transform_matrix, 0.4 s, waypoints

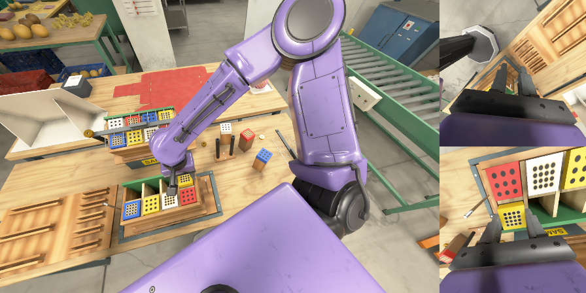R 348 -29 159, 0 0 -100, 28 96 0, 51. L 310 383 322, 0 0 -100, 94 35 0, 26. Base. Head -31 57. Camera 111 -36 665, 47 -28 -83, -51 -86 0
right matrix: -0.959 0.282 0.001 0.348 0.282 0.959 0.002 -0.029 0.000 0.002 -1.000 0.159; gripper: 0.051
left matrix: -0.346 0.938 0.000 0.310 0.938 0.346 -0.001 0.383 -0.001 0.000 -1.000 0.322; gripper: 0.026
base: 0.000 0.000 0.000
head: -0.536 0.987

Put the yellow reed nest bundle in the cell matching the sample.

right matrix: -0.959 0.282 0.003 0.348 0.282 0.959 0.004 -0.029 -0.001 0.004 -1.000 0.147; gripper: 0.048
left matrix: -0.337 0.941 0.000 0.310 0.941 0.337 -0.007 0.384 -0.007 -0.003 -1.000 0.323
